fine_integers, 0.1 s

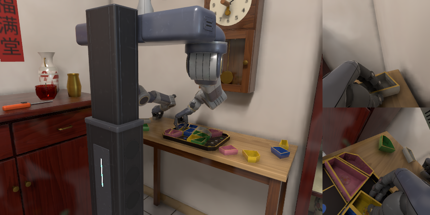R 517 148 30, -4 -2 -100, -27 96 0, 12, tips 15 33 125, 24 60 126, 6 60 125, -10 41 60, -22 40 54. L 680 452 21, 43 25 -87, 16 -97 -20, 0, tips 15 -40 124, 23 -54 125, 6 -55 125, -10 -40 64, -21 -40 57. Base. Camera -550 -532 452, 77 60 -22, 62 -79 1
51691,14819,2967,4229,-30690,165,1174,1505,3346,12451,2373,6034,12562,604,6006,12511,-965,4087,6035,-2190,4049,5449,67959,45153,2094,-28237,-1579,-6709,0,1459,-3968,12386,2341,-5390,12475,614,-5466,12497,-987,-4047,6372,-2115,-3959,5693,0,0,0

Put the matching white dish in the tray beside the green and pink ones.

51654,14855,3056,4226,-30692,166,1219,1515,3319,12455,2373,6059,12563,598,5936,12518,-972,4075,6369,-2190,4049,5749,67918,45153,2130,-28255,-1600,-6700,0,1662,-5292,11865,2220,-4853,12229,557,-4663,12230,-987,-4047,6072,-2015,-3959,5493,-3,-10,3
